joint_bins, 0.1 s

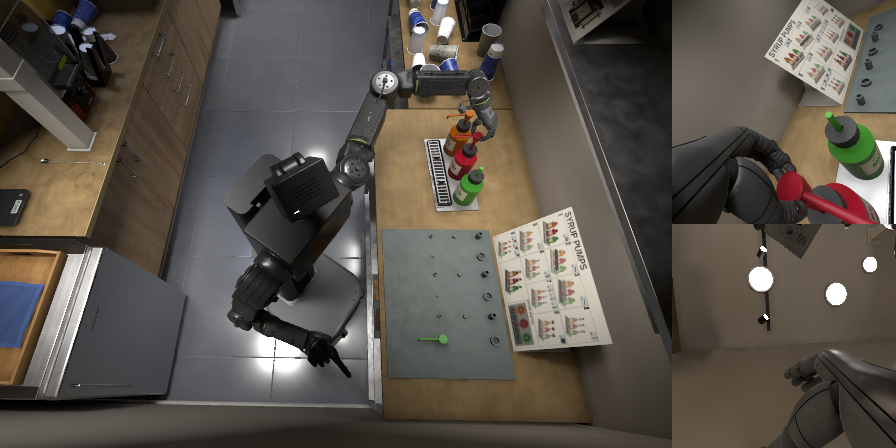R joints -20 14 -2 137 28 50 -29, 352 -243 372, 80 -18 57, -57 3 82, 81, tips 13 -10 103, 18 89 104, 3 90 105, -11 90 102, -24 88 86. L joints 65 112 -67 77 118 -64 -37, 311 676 262, -5 -1 -100, -100 0 5, 24, tips 13 -19 105, 21 -56 105, 6 -56 106, -9 -36 47, -18 -35 42. Torso joints 773. Base. Camera 381 -273 1275, -25 33 -91, 81 58 -1

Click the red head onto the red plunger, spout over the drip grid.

128 128 128 128 128 128 128 255 128 128 128 128 128 128 128 128 128 128 128 128 128 128 128 128 127 128 127 128 128 128 29 128 128 128 128 128 128 128 128 128 128 128 128 128 128 128 128 128 128 128
